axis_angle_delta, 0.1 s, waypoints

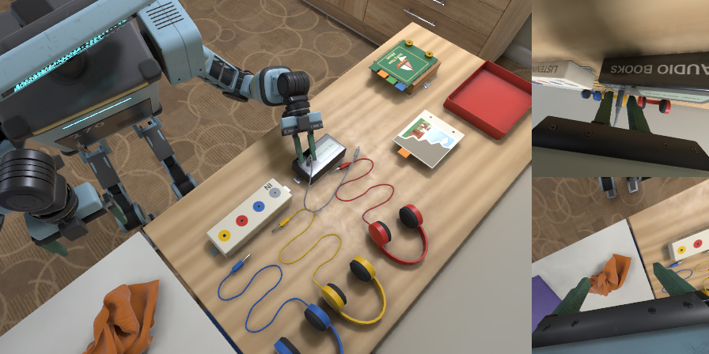R 472 -113 261, 0 0 -100, 0 100 0, 110. L 465 427 63, 78 -29 -56, 34 94 0, 25. Base. Camera 874 49 902, -43 25 -86, 54 84 -3

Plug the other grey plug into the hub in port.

right position: 0.0 0.0 0.0
left position: -1.1 0.7 1.2; rotation: 0.50 -0.79 0.35 0.4
base: 0.0 0.0 0.0
